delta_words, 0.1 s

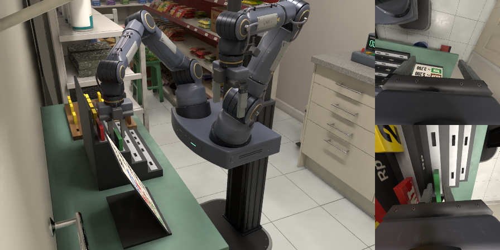R -234 554 1028, 0 100 0, 92 0 40, 26. L 117 394 910, 0 100 0, 49 0 -87, 110. Base. Camera 724, 0 45 89, 100 0 0

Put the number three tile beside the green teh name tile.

R up 5 L right 0 B500500500
